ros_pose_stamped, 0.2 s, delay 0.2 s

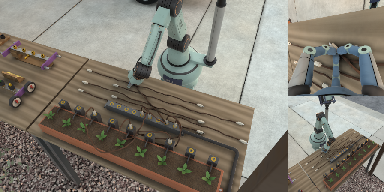R 309 -170 864, -32 -48 -81, 44 69 -58, 5, tips 0 -7 133, 10 6 133, -12 7 133. Base. Camera 1166 354 1908, -57 -30 -77, -42 90 -3
pose: {position: {x: 0.3091, y: -0.1696, z: 0.8637}, orientation: {x: -0.269, y: -0.914, z: 0.291, w: 0.089}}
gripper: {position: 0.0055}
thumb: {thumb_x: 0.0000, thumb_y: -0.0073, thumb_z: 0.1328}
index: {index_x: 0.0101, index_y: 0.0056, index_z: 0.1329}
middle: {middle_x: -0.0115, middle_y: 0.0067, middle_z: 0.1334}
base: {forward: 0.0000, left: 0.0000, turn_left: 0.000}

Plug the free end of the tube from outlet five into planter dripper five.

pose: {position: {x: 0.2960, y: -0.1679, z: 0.8633}, orientation: {x: -0.269, y: -0.914, z: 0.291, w: 0.089}}
gripper: {position: 0.0000}
thumb: {thumb_x: 0.0000, thumb_y: -0.0063, thumb_z: 0.1308}
index: {index_x: 0.0051, index_y: 0.0026, index_z: 0.1299}
middle: {middle_x: -0.0065, middle_y: 0.0037, middle_z: 0.1304}
